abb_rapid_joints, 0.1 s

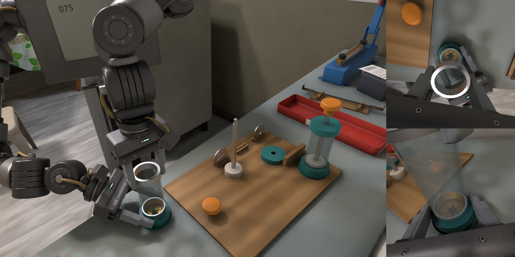R joints 29 19 -41 99 -38 -23 -139, 561 25 28, 46 80 -39, 87 -50 0, 67. L joints 115 -4 -128 82 -53 30 14, 562 27 137, 0 -1 -100, 29 -96 1, 57. Torso joints 711. Camera 988 -2 544, -78 25 -58, 34 94 -5
T_ROB_R: MoveAbsJ [29.4,18.9,-41.4,98.5,-37.8,-22.9,-138.8], vmax, fine, tool0;
T_ROB_R: g_MoveTo 66.7;
T_ROB_L: MoveAbsJ [114.8,-4.0,-127.8,81.8,-53.2,29.9,14.1], vmax, fine, tool0;
T_ROB_L: g_MoveTo 56.6;
Set_torso [711.2];

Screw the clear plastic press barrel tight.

T_ROB_R: MoveAbsJ [29.6,18.9,-41.4,98.4,-38.0,-22.9,-138.6], vmax, fine, tool0;
T_ROB_R: g_MoveTo 60.0;
T_ROB_L: MoveAbsJ [115.5,-4.8,-129.6,81.6,-51.2,31.2,-19.5], vmax, fine, tool0;
T_ROB_L: g_MoveTo 51.6;
